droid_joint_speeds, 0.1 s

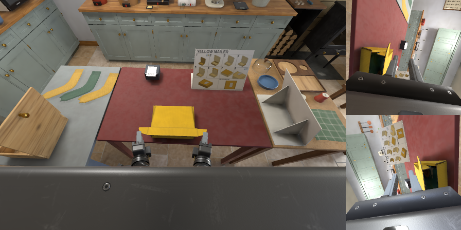R joints -29 1 -53 128 67 -7 -122, 327 -150 246, 91 -24 -34, -34 1 -94, 30. L joints -21 7 -61 129 78 -10 -121, 334 158 244, 92 22 -34, 35 -1 94, 29. Torso joints 946. Base. Head 0 60. Camera 117 0 824, 50 0 -87, 0 -100 0

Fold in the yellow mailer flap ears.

[0.00, -0.01, 0.02, 0.02, -0.01, -0.02, -0.02, 0.73, 0.01, -0.02, 0.01, 0.03, 0.00, -0.01, -0.06, 0.74, -0.032, 0.000, 0.000, 0.00, 0.00, 0.00]
